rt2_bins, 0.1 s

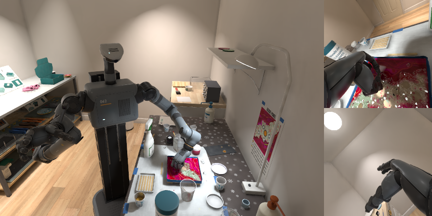R 561 -312 550, 95 32 7, 29 -92 26, 96, tips 17 -13 122, 29 106 123, 6 107 125, -18 107 121. L 370 297 50, 0 2 -100, -22 98 2, 1, tips 17 -32 108, 25 -55 109, 6 -44 69, -13 -41 61. Base. Camera 1122 -243 881, -80 44 -42, 47 88 2

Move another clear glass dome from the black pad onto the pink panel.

0 128 128 128 128 128 128 0 128 128 128 128 128 128 128 128 128 128 128 128 128 128 127 128 128 128 255 128 128 128 128 128 128 128 128 128 128 128 128 128 128 128
